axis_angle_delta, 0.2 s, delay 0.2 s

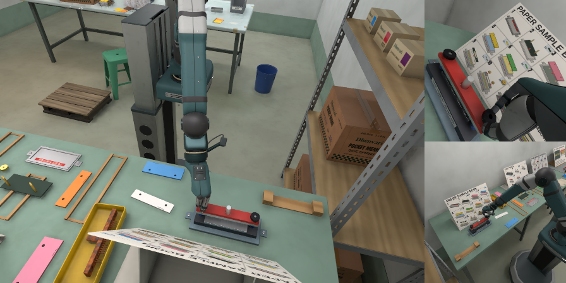R 270 -534 96, -1 0 -100, 35 -94 0, 11, tips 15 30 124, 15 67 125, 7 45 63. Base. Camera 352 -946 740, -12 72 -68, 97 22 7

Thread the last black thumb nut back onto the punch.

position: -0.4 -0.4 -0.2; rotation: -0.05 -0.06 -1.00 0.5; gripper: 1.4; thumb: 0.0 -0.2 0.0; index: 0.0 0.2 0.0; middle: 0.0 0.0 0.0
base: 0.0 0.0 0.0
